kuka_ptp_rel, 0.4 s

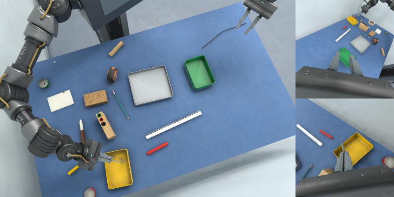R joints 68 65 -59 84 -61 3 -109, 629 -457 124, 53 37 -76, 57 -82 0, 2. L joints 126 60 -120 100 -34 41 -101, 559 278 308, 20 -76 -61, -97 -25 0, 30. Torso joints 729. Base. Camera 716 -309 1061, -20 15 -97, 61 80 0

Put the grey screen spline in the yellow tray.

R: PTP_REL {A1 3.00, A2 -8.29, A3 -3.95, A4 -19.63, A5 0.67, A6 3.73, A7 -11.16}
R: GRIP(0.1)
L: PTP_REL {A1 0.06, A2 0.03, A3 0.03, A4 0.13, A5 -0.03, A6 -0.07, A7 0.07}
